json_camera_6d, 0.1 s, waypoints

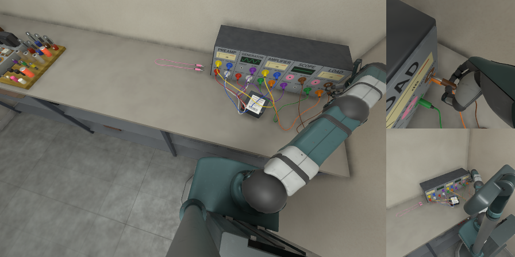R 754 -200 821, -35 -5 93, 83 44 34, 2, tips 19 34 106, 19 57 108, 6 45 63. Base. Camera 1617, 0 -41 -91
{"arm": {"position": [0.754, -0.200, 0.821], "rotation": [0.426, -0.897, 0.118, 0.833, 0.440, 0.337], "gripper": 0.002, "thumb": [0.019, 0.034, 0.106], "index": [0.019, 0.057, 0.108], "middle": [0.006, 0.045, 0.063]}, "base": [0.000, 0.000, 0.000]}

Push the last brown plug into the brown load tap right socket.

{"arm": {"position": [0.754, -0.203, 0.822], "rotation": [0.420, -0.899, 0.122, 0.835, 0.436, 0.335], "gripper": 0.000, "thumb": [0.020, 0.049, 0.097], "index": [0.022, 0.043, 0.099], "middle": [0.006, 0.044, 0.063]}, "base": [0.000, 0.000, 0.001]}
